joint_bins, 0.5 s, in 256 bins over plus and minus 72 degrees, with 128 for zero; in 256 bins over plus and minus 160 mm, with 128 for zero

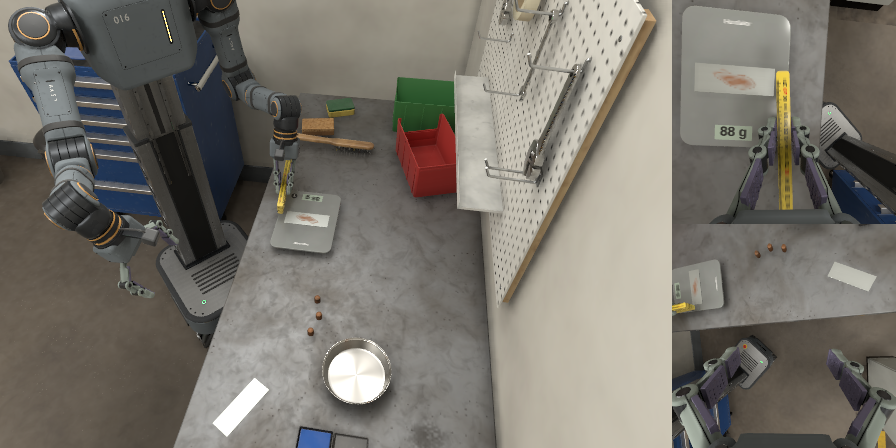R joints 49 12 69 32 -110 147, 639 -230 240, 13 36 -92, 62 -76 -21, 106. L joints -8 6 118 22 -96 -33, 428 172 69, 23 -28 -93, -65 -76 7, 16. Torso joints 871. Camera 1287 -268 1003, -53 39 -76, 59 81 0

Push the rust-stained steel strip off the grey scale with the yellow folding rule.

128 128 128 128 128 128 255 128 128 128 128 129 127 16 128
